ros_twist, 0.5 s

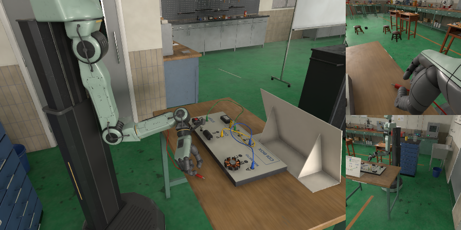R 525 23 27, 54 -6 -84, -10 -99 0, 11, tips 22 35 128, 23 78 131, 8 52 90, -13 48 80. Base. Camera 758 -650 700, -40 78 -48, 90 43 -5

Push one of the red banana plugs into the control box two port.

twist: {linear: {x: 0.016, y: -0.011, z: -0.055}, angular: {x: 0.00, y: 0.00, z: -0.04}}
gripper: {position: 0.010}
thumb: {thumb_x: 0.000, thumb_y: 0.000, thumb_z: 0.000}
index: {index_x: 0.000, index_y: 0.000, index_z: 0.000}
middle: {middle_x: 0.000, middle_y: 0.000, middle_z: 0.000}
ring: {ring_x: 0.000, ring_y: 0.000, ring_z: 0.000}
cmd_vel: {linear: {x: 0.000, y: 0.000}, angular: {z: 0.000}}
